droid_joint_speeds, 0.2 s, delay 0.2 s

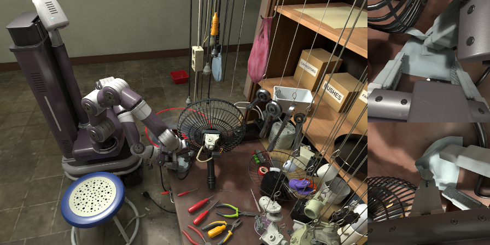R joints 36 5 38 91 43 41 -153, 452 -350 57, 43 25 -87, -90 14 -41, 2. L joints -72 58 15 60 90 -53 -54, 425 -342 19, 90 -17 -40, -18 -98 0, 85. Torso joints 84. Camera 280 -1108 915, 16 75 -64, 98 -20 0

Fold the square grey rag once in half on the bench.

[0.00, 0.00, 0.00, 0.00, 0.00, 0.00, 0.00, 0.95, 0.00, 0.00, 0.00, 0.00, 0.00, 0.00, 0.00, 0.09, 0.000]
